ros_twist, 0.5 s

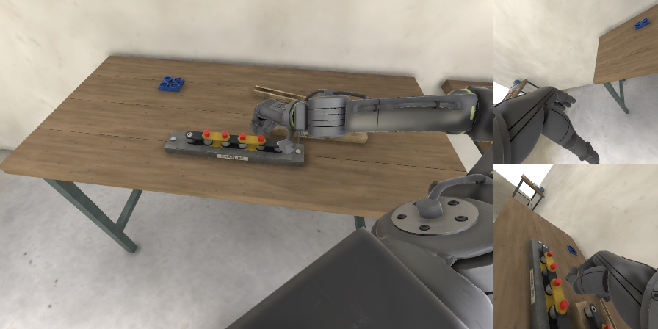R 461 -301 120, 35 6 -93, 92 16 36, 0, tips 29 55 86, 17 36 53, 4 33 54, -8 32 49, -19 32 46. L 474 401 303, 0 0 -100, -100 0 0, 81, tips 13 10 103, 18 -89 104, 3 -90 105, -11 -90 102, -24 -88 86. Base. Head -33 51. Camera 115 -40 523, 52 -34 -78, -54 -84 0

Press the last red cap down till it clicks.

right_twist: {linear: {x: -0.009, y: 0.007, z: 0.025}, angular: {x: 0.00, y: 0.00, z: 0.00}}
right_gripper: {position: 0.000}
right_thumb: {thumb_x: 0.000, thumb_y: 0.000, thumb_z: 0.000}
right_index: {index_x: 0.000, index_y: 0.000, index_z: 0.000}
right_middle: {middle_x: 0.000, middle_y: 0.000, middle_z: 0.000}
right_ring: {ring_x: 0.000, ring_y: 0.000, ring_z: 0.000}
right_little: {little_x: 0.000, little_y: 0.000, little_z: 0.000}
left_twist: {linear: {x: 0.001, y: 0.000, z: 0.000}, angular: {x: 0.00, y: 0.00, z: 0.00}}
left_gripper: {position: 0.081}
left_thumb: {thumb_x: 0.000, thumb_y: 0.000, thumb_z: 0.000}
left_index: {index_x: 0.000, index_y: 0.000, index_z: 0.000}
left_middle: {middle_x: 0.000, middle_y: 0.000, middle_z: 0.000}
left_ring: {ring_x: 0.000, ring_y: 0.000, ring_z: 0.000}
left_little: {little_x: 0.000, little_y: 0.000, little_z: 0.000}
cmd_vel: {linear: {x: 0.000, y: 0.000}, angular: {z: 0.000}}
head: {pan: 0.00, tilt: 0.00}
